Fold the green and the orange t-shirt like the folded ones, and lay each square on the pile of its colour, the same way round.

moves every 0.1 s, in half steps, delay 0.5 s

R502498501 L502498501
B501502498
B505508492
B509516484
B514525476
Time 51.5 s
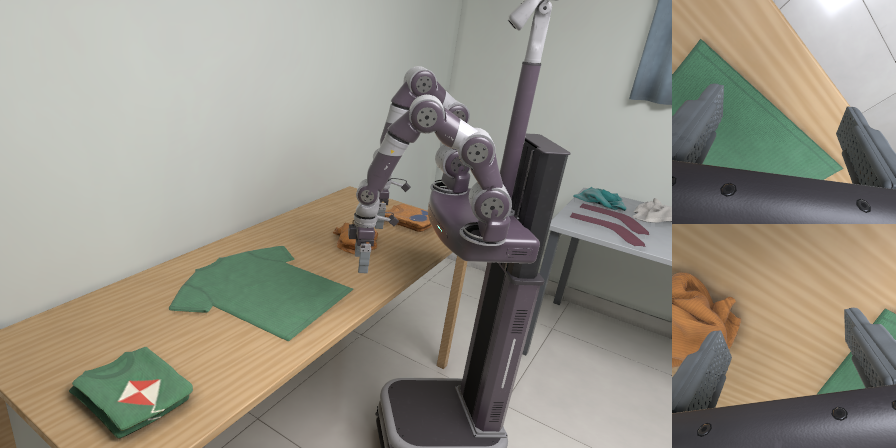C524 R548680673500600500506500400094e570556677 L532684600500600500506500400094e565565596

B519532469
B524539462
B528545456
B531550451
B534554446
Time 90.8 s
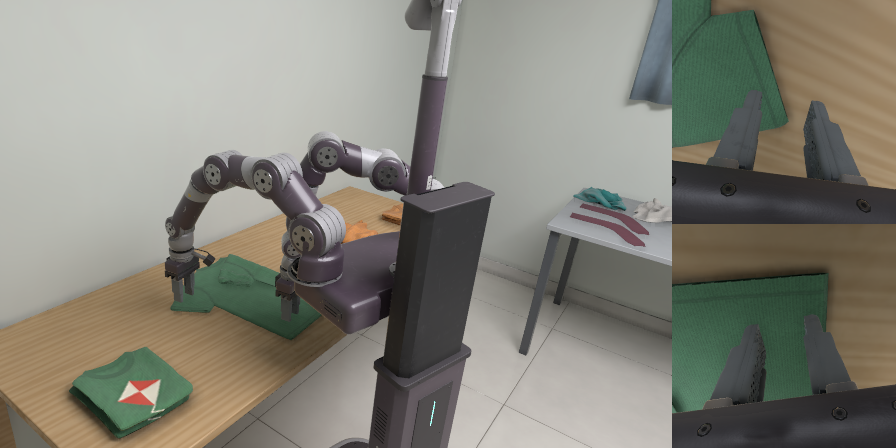C524 R481713568500600500455500411034e500588569 L401711582500600500455500411037e438600558

hold
hold
hold
R502502495 L500504496
R505508489 L497510492500500500497
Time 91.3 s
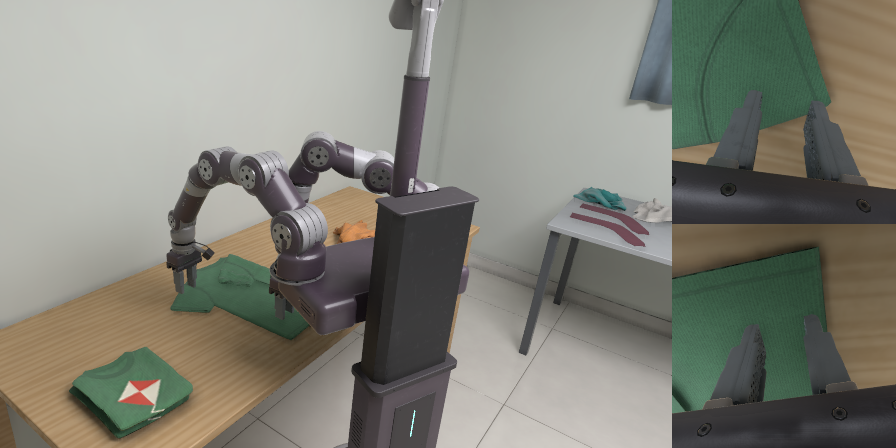C524 R478713570500600500446500416034e496588569 L399711592500600500446500416037e434600564

R510516482 L494518489
R512520477500498500497 L490526487
R514524473 L489530484502498501500
R511526474 L489532484502498501497
R510524478 L490528487
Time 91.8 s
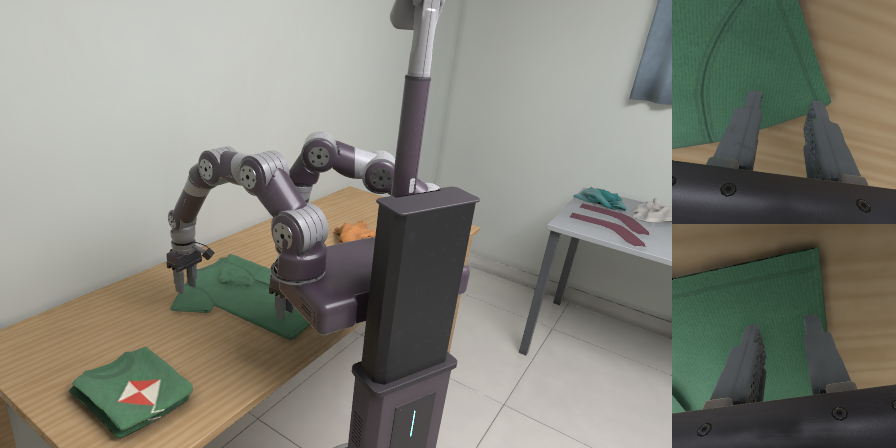C524 R478714569500600500446500416034e496588569 L399711592500600500446500416037e434601563

R509522484 L495526491
R505516493 L500520496
R503514497 L501514498499500502500
R503512499 L503508499
R503508499 L503506499
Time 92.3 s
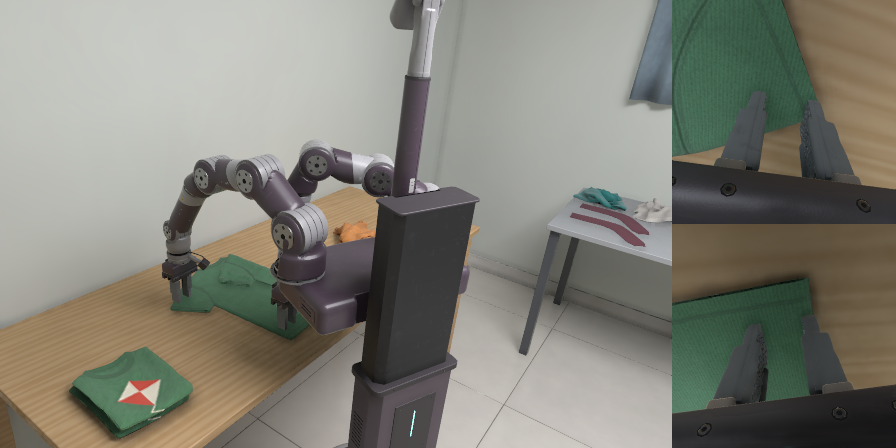C524 R480719564500600500447500415031e494593564 L397718589500600500447501415031e431607562

R503504499 L503504499
R502504501500498500493 L503504499500500500494
R504502502 L504504502
R505502504500500500490 L505504504500500500490
R506502507500502500490 L506504507
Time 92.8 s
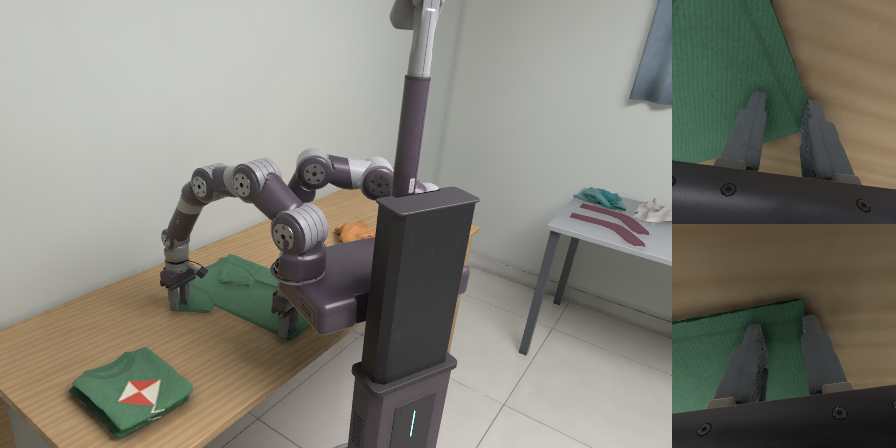C524 R481724562500600500447500415031e493598562 L396724587500600500447500415031e430611562

R508502508500500500490 L508504508500500500495
R508502508 L508504508
R506502507500500500490 L508504506500500500496
R508502508500502500490 L508504506
R506502507500500500497 L507504505
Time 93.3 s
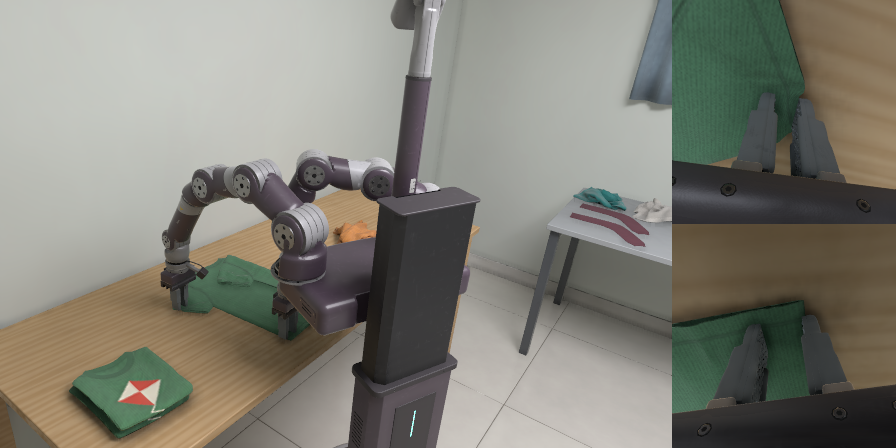C524 R481725562500600500448500415031e493598563 L396725587500600500447500415017e430612562

R507502505500500500500 L505504502
hold
hold
R504502502500500500495 L504504500500500500495
hold
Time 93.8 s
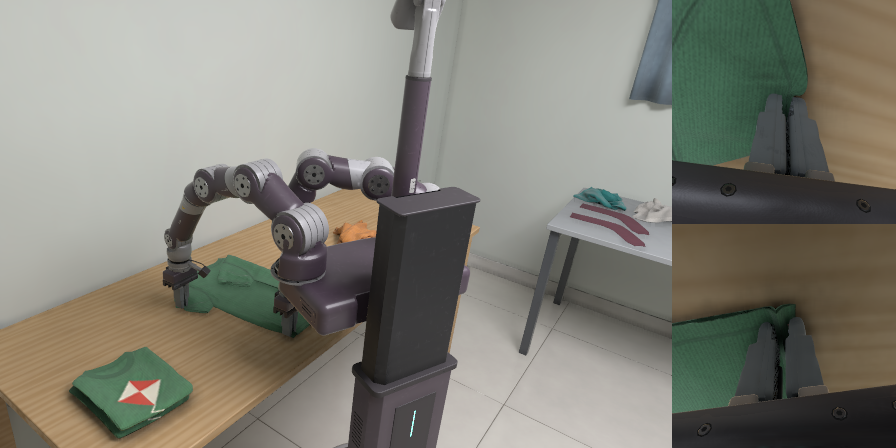C524 R482725564500600500447500415010e493598564 L397725589500600500447500415007e431612563

hold
L504504500
hold
hold
hold
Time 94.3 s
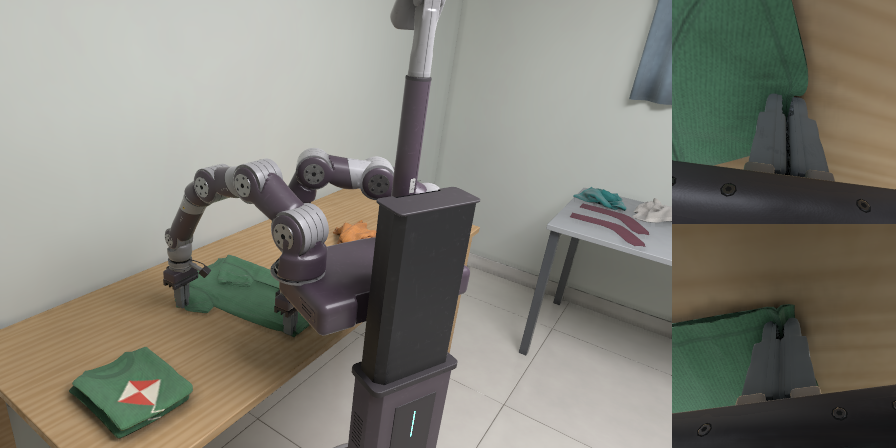C524 R482725564500600500447500415004e493598565 L397725590500600500447500415005e431612564

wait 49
L504494500
L504484500501500498520
L504474502
L505470504500500500540
L507476505500500500522
L507484505
hold
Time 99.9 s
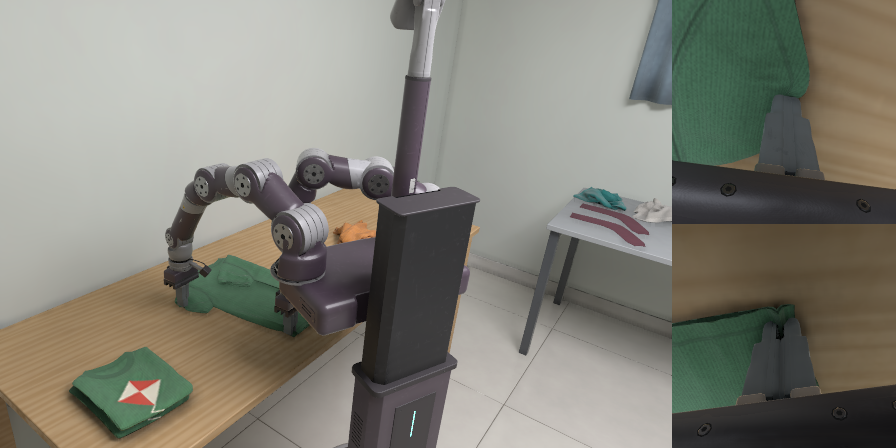C524 R482725564500600500447500415004e493598565 L397724590500600500447500415000e431612564

L504496502
hold
hold
hold
L503504499
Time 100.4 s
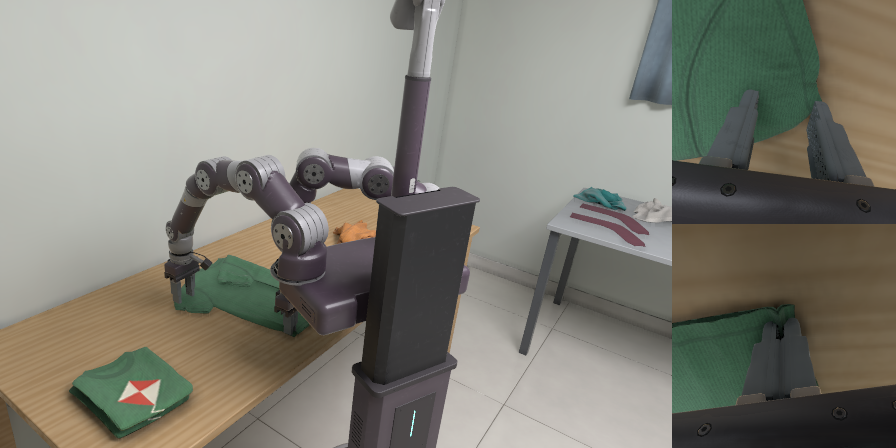C524 R482725564500600500448500415004e493598565 L398719591500600500447500415042e432607564

L505512498
L506520496
L506522496499500502503
L505520498
L504516500
L504510500
L504506500500500500493
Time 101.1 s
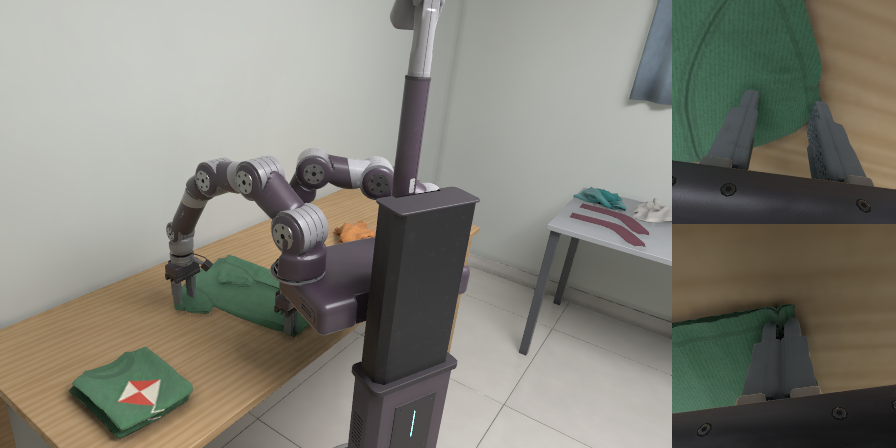C524 R482725564500600500448500415004e493598565 L398721591501600500447500415042e432608564

hold
L504506500500500500490
L504506500500500500494
L506506501500500500492
L506506501
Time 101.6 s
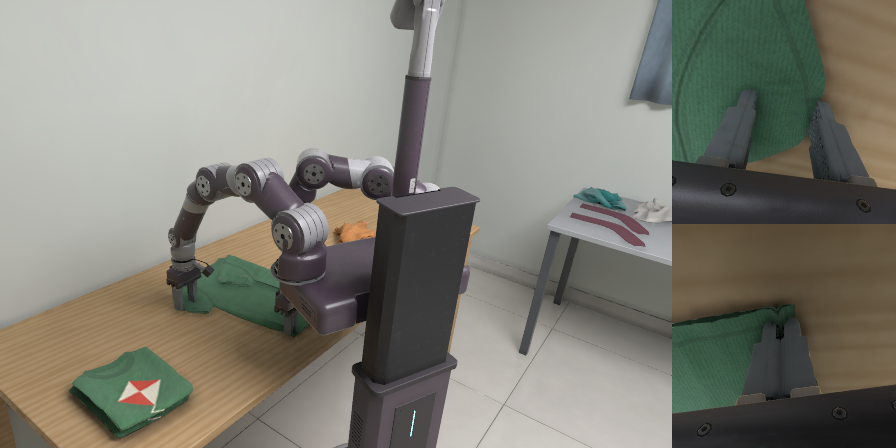C524 R482725564500600500448500415004e493598565 L399725591500600500447500415045e432612564

L506506501500500500494
L505506502
L505506502501500498495
hold
L506506501500500500494
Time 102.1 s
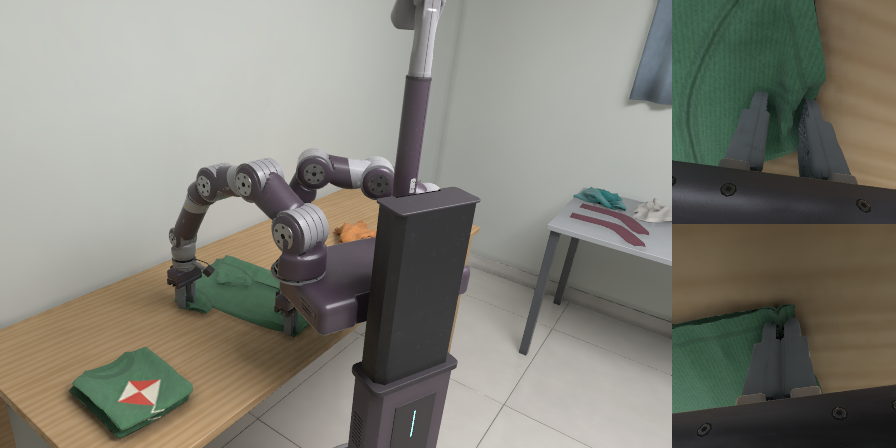C524 R482725564500600500448500415004e493598565 L399725591500600500447500415027e432612565

hold
L505506502500500500497
L507506503
L505506502500500500495
hold
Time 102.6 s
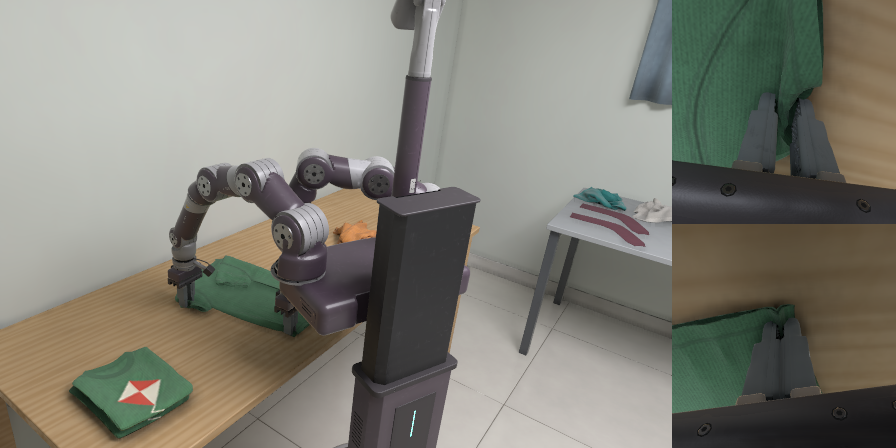C524 R482725564500600500448500415004e493598565 L400725592500600500447500415011e432612565

L504506500
hold
hold
hold
hold
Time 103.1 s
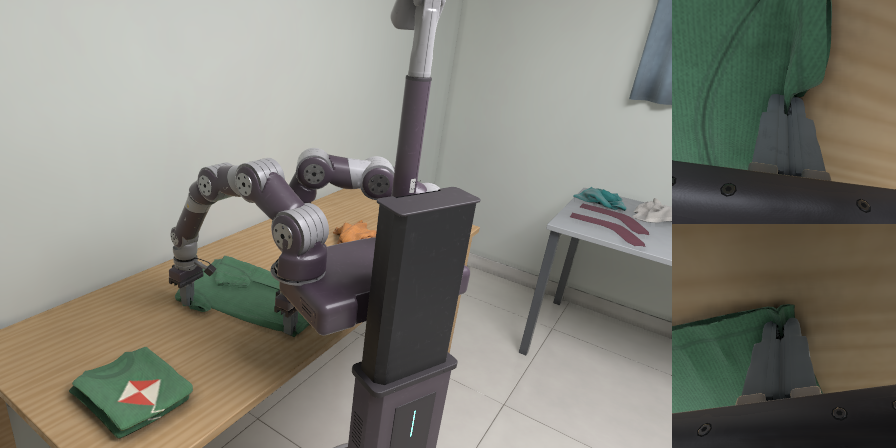C524 R482725564500600500448500415004e493598565 L400725592499600500447500415004e433612566

hold
R499494502499500502500 L504492500499500502500
R502488501495500502500 L505478502500500504500
R504484502491500505500 L504466506499500506500
R506482501489500506500 L505458509499500508500
R507480505484500506500e498482534 L508456512498500510500
R510482507483500504500e503484538 L508456517500498511500
R511482509487500505500 L512456523500498511500
R510482511488500508500 L517456527497500512500
R513482515488500508500 L520458535497500512500
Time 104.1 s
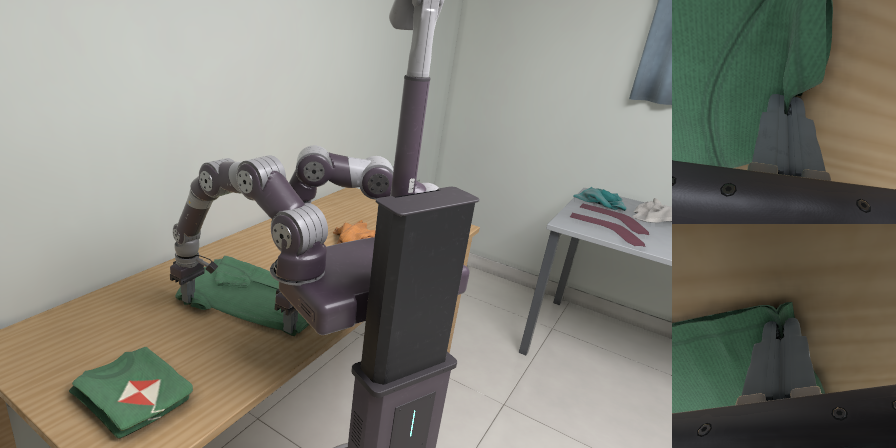C524 R482724565499600500447499415004e493596565 L400722593497600500447499415004e434608566

R514482519488500508500 L524460541499498513500
R515484522488500508500 L526466546499498513500
R516486524487500510500 L529472548499500513500
R517490525485500509500 L531478553499500513500
R519494526485500509500 L532484556498498514500
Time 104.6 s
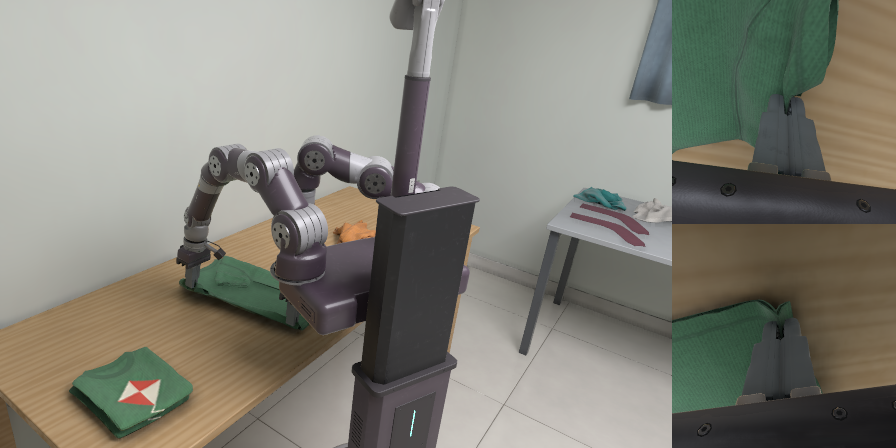C524 R483719566493599488448486416004e494592574 L402711598488599499448493415004e440599568

R519496526485500509500 L534492556498498514500
R519500526487500510500 L537498555500498515500
R518502523487500510500 L536506553501498513500
R516504522488500508500 L533514549499498513500
R515508522486500507500 L531522544499498513500
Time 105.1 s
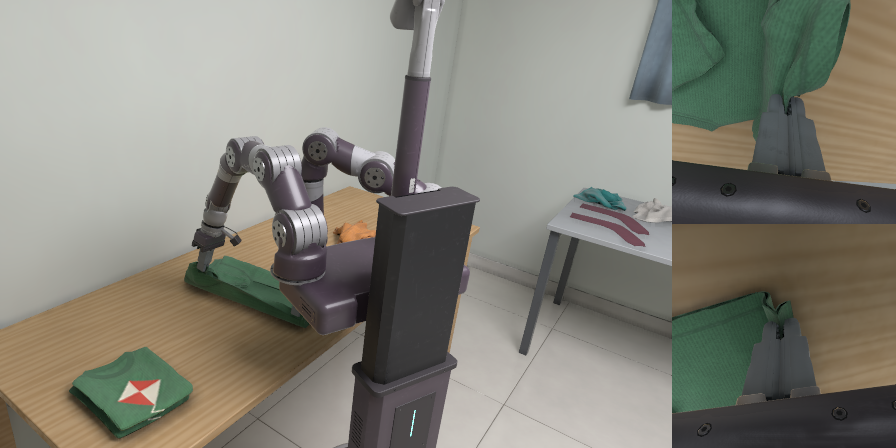C524 R487714573485596476450471419004e497589586 L409702610477597497450485415004e450595574

R515510520486500507500 L528526541501498513500
R512510516488500508500 L524528535501498513500
R511512514490500509500 L520532528499498513500
R509514510490500509500 L516534522500498511500
R508514508488500508500 L514534517500498511500
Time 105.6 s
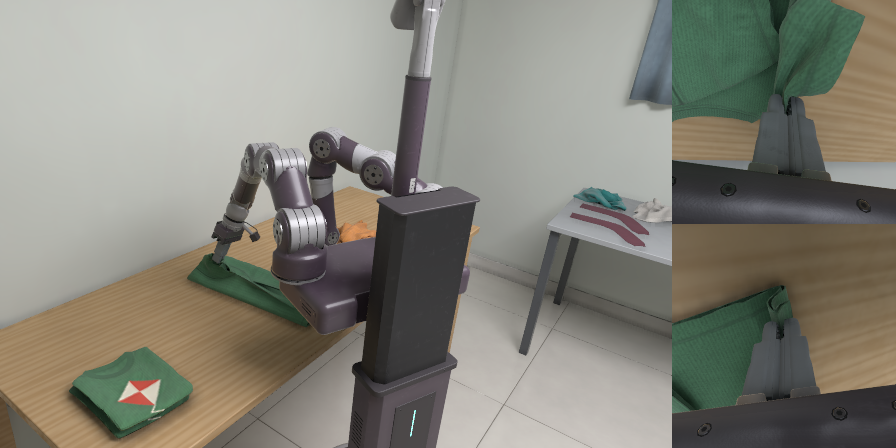C524 R491714579477591464453457423004e502593601 L417703625465594495454478414004e459601582

R505512504491500507500 L510530511500498509500
R505512502491500505500 L508530508500498509500
R504510502491502505500 L503526503500498509500
R502508501494500504500 L502524501
R501504498497500503500 L503514499500500504500
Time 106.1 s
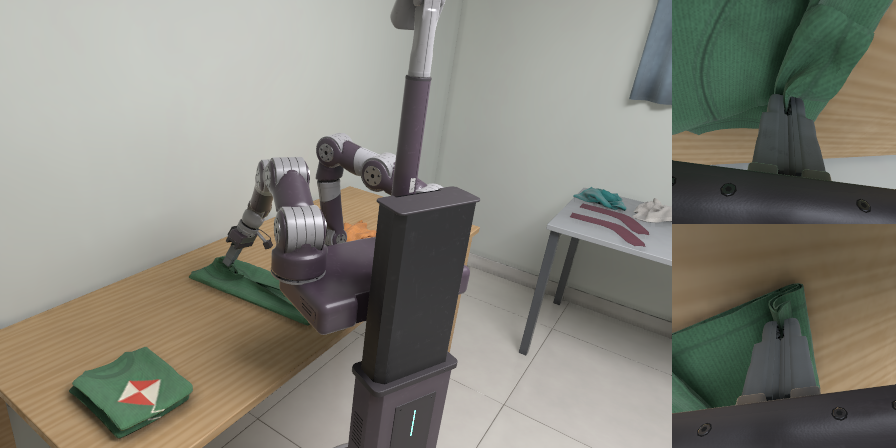C524 R493717583472585455456447428004e506600613 L423710633456589493458473413004e466614588

hold
hold
hold
hold
R501500498
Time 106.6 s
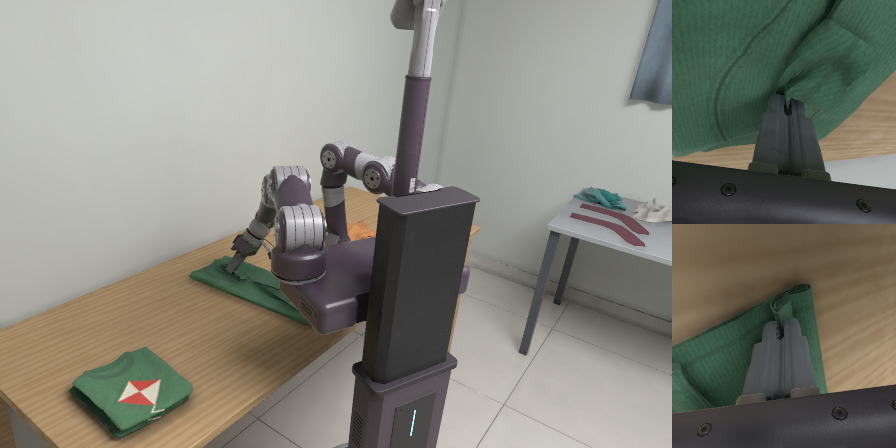C524 R494721585467579448458438433004e509606619 L424719636449586492462469413004e468625590

R500502500 L499498497
R502502501
hold
hold
hold
R501498498500500500510 L501498498500500500511
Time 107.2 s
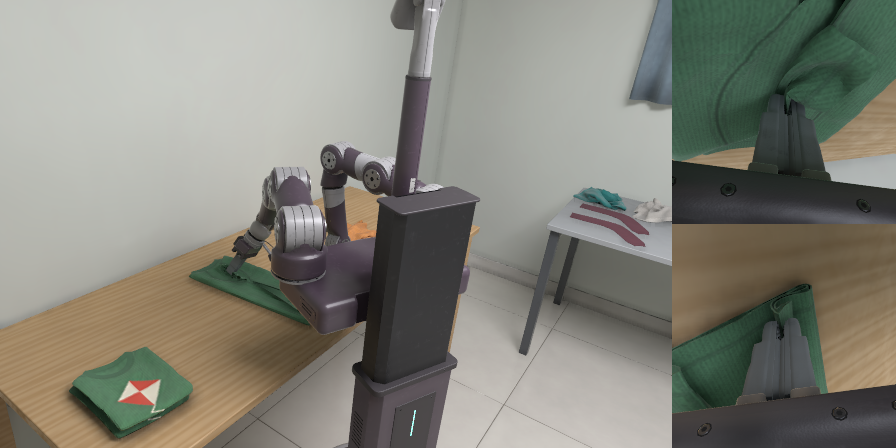C524 R494721585467578447459438433004e509606619 L425720636448585492462469413004e469626590

R501496498500500500522 L501498498500500500523
R501494498 L501496498
R501496498
R503496503506500496500 L504496502503502497500
R506498507512500492500 L508496506507504494500
R510500513518500488500 L512496512513506490500
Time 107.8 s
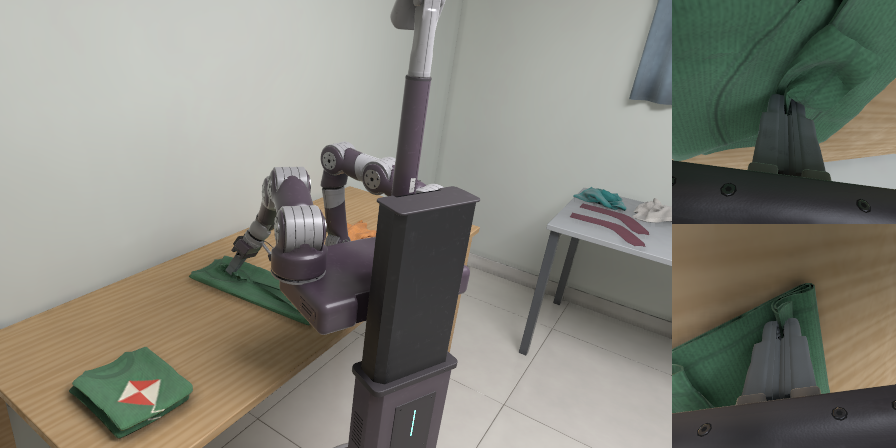C524 R494722585467578448459438433009e509607619 L424720636448585492462469413009e469626590

R512500516523500486503 L516498518516508488500
R515500520526500485500 L519498521516510488500
R515500520526500485500 L520498524516510489500
R515500520522500485497 L522500525516508489500
R513498521518500488500 L522498529515508491500
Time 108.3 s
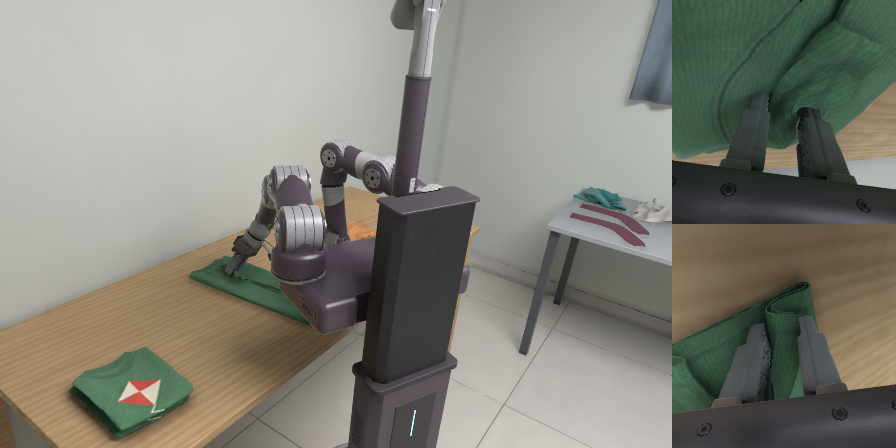C524 R495721586469581451457442431026e509604618 L425720637450586495461472412027e468624590

R513498521516500489500 L524500530512508492500
R514498519515500491500 L526502531512506492500
R515496522512500492500 L527502529509504493500
R515494526512500492500 L523496527507504494500
R517488531512500492503 L523486521
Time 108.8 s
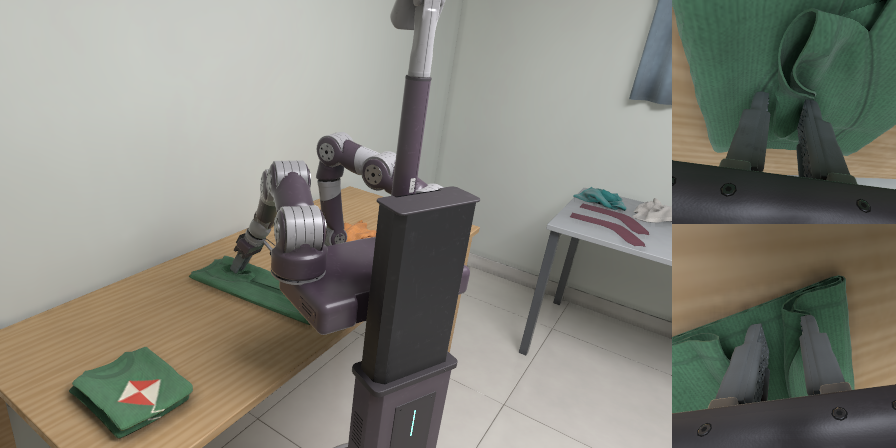C524 R498721591479592468451461422029e506598611 L429720642458590509453487413027e468620588

R519482537512500492500 L523474512
R523472543512500492500 L525456507499500497500
R522466545512500492500 L526446505498500495500
R519470537509500493500 L521450503
R513478525506500496500 L513462499
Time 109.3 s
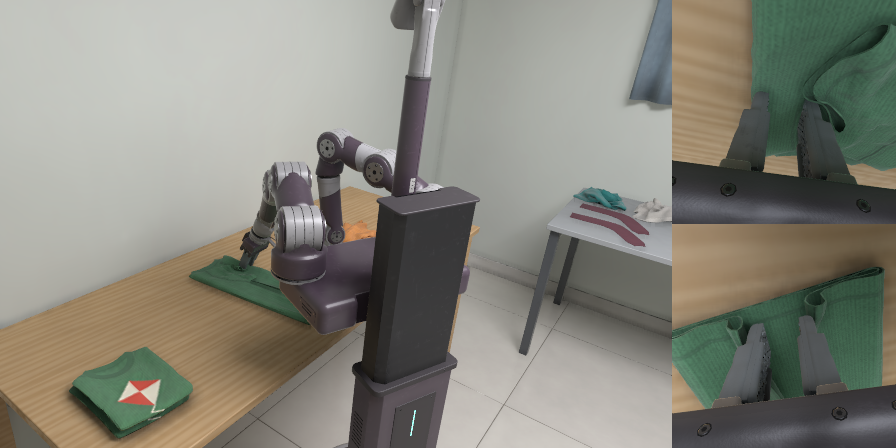C524 R501721598488597481449477417026e506595610 L436720651465591521447499415027e469621589

R507488514505500498500 L508480497498500499500
R503496503 L503492497
hold
hold
hold
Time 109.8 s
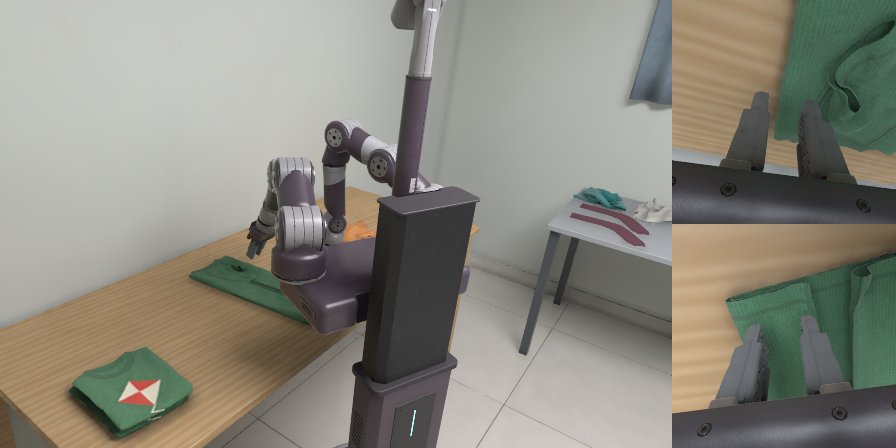C524 R506715608494599490448488416029e512587612 L441711654468592521447500415027e472612590

hold
R502498496
R502498495
R502498495
hold
hold
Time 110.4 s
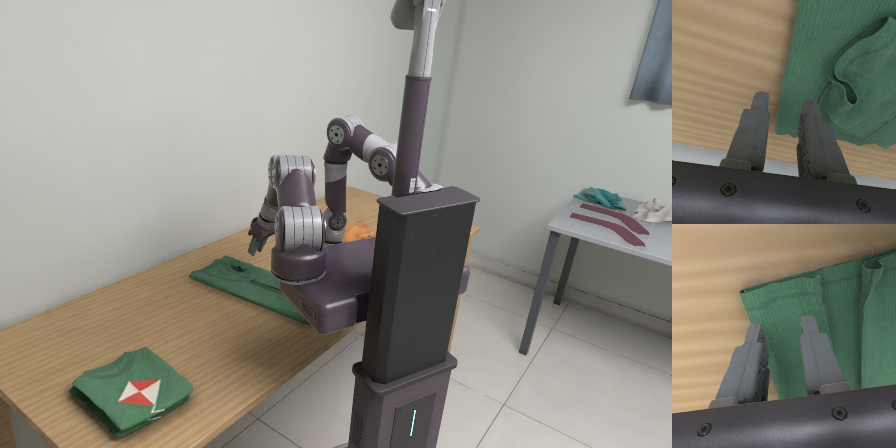C524 R507713610495600492448491415029e513585612 L442708654468593520447500415027e473610590

R500494496507500503503 L501498498498506499500
R498488495514498508505 L501498498498514499503
R501486494519498511500e518490460 L502498495496518500500
R502488495520498509500 L502498495496522500500
R500492504515494505500 L502500496494524499500
R494496515506490501500 L502500496494526499500
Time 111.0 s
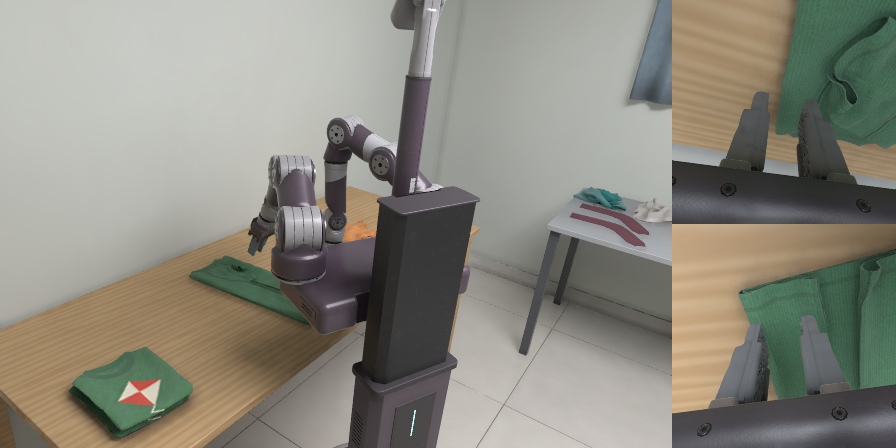C524 R507712610495600492448491415029e513585611 L442708654468593520447500415027e473610590

R490500522502488496500 L502502496494526499500
R490500524502488496500 L502500496494528499500
R488498523502486496500 L502500495493530501500
R487498525502484496500 L503500493493532501500
R484498528502484496500 L503500493494534499500
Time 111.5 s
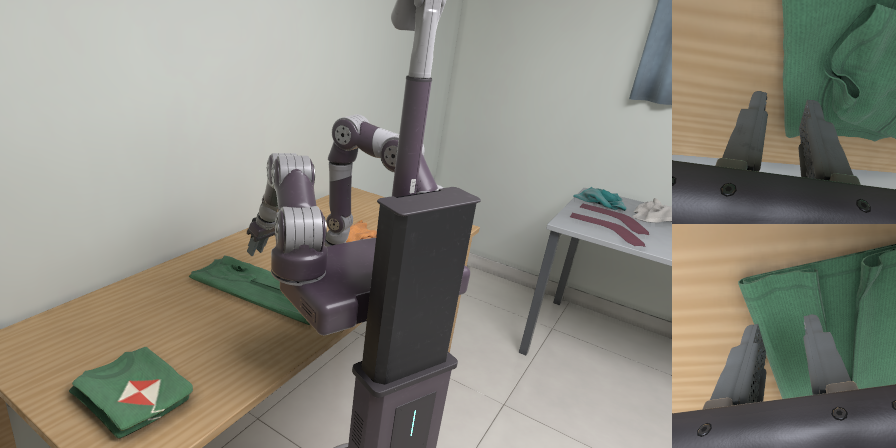C524 R506710610488599506449499414034e516583603 L443708653471593521435497424030e471609590

R484500532502482496500 L503502493492534499503
R483500534502480496500 L502500495491536500500
R481498533501482498500 L502500495493534501500
R489498521501488498500 L502500495496522500500
L502498496498510499500
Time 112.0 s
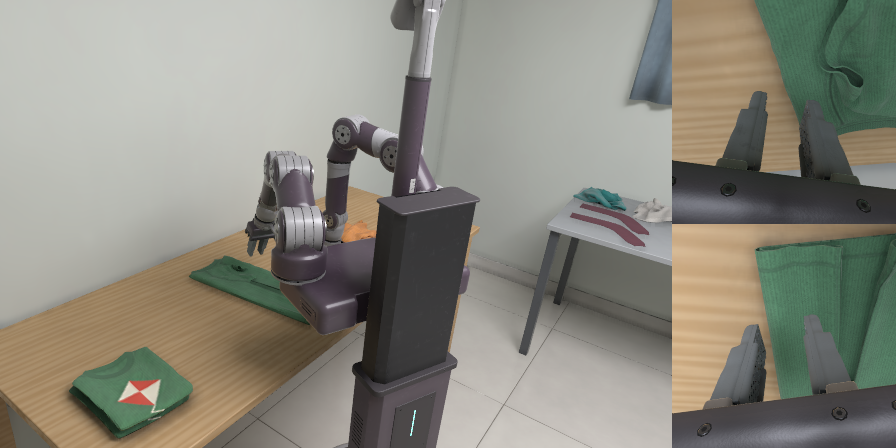C524 R503710616490599507461502408034e517583606 L443708652477595522416493446030e469607590

hold
hold
hold
hold
R500498500
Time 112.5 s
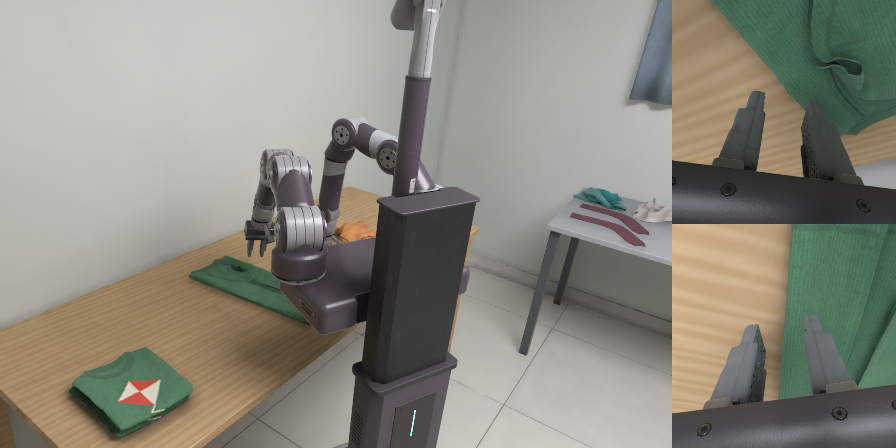C524 R498710624492599506476504403034e516585609 L443709651484596522405490472033e467606590

R495498507498494499500 L502500496497508501500
R492500518501490498500 L502500495496518500500
R490500524501488498503 L502500495496522500500
R484498526499484497500 L502500495494528499500
R482498531499480497500 L502500495491534500500
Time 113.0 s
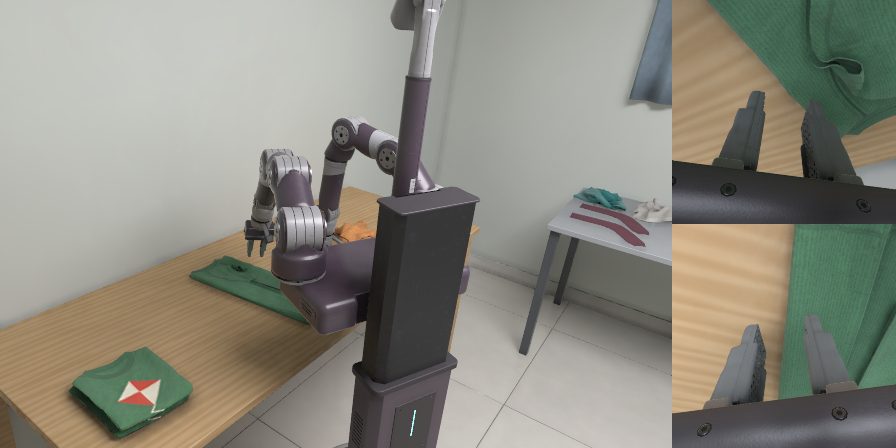C524 R498710624492599506476504403034e516585610 L443709651484596522404490473033e467606590

R480498537499478497500 L501500494491538500500
R481500540500478496500 L501500492491538500503
R478498541502476496500 L504500491492538499500
R481498540501476498500 L503500493492536499500
R481498538499478497500 L501500492493536501500
